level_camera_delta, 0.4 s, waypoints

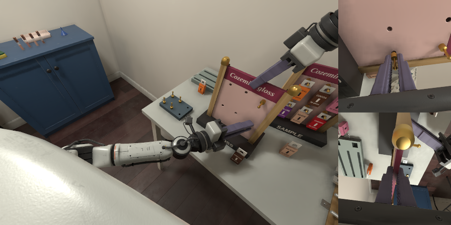R 268 286 371, -30 91 30, -71 0 -70, 9. L 280 435 315, 94 0 34, 0 -100 0, 13. Base. Head 28 49. Camera 557, 0 75 66, 100 0 0

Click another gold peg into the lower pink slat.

R500500500500500500491 L512500513500500500487 B500500500
